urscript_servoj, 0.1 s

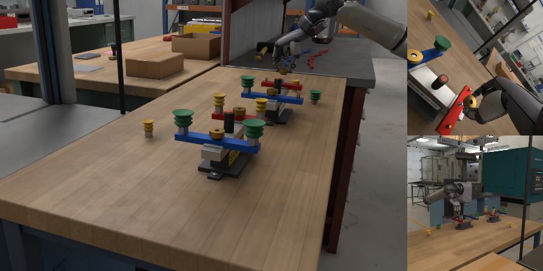R joints 146 113 54 116 69 78 -165, 403 -424 999, 0 0 -100, 99 -16 0, 11, tips 12 23 104, 12 56 105, 5 38 53, -8 36 47. Torso joints 773. Base. Camera 333 636 1204, 25 -90 -37, -96 -28 2
servoj([2.5528, 1.9759, 0.9422, 2.0212, 1.2129, 1.3642, -2.8774])
rq_move(219)
set_thumb([0.012, 0.023, 0.104])
set_index([0.012, 0.056, 0.105])
set_middle([0.005, 0.038, 0.053])
set_ring([-0.008, 0.036, 0.047])
set_torso([0.773])
set_base([0.000, 0.000, 0.0000])

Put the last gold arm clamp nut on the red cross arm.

servoj([2.5511, 1.9778, 0.9379, 2.0191, 1.2128, 1.3573, -2.8822])
rq_move(255)
set_thumb([0.014, 0.038, 0.099])
set_index([0.015, 0.041, 0.100])
set_base([0.000, 0.000, -0.0001])
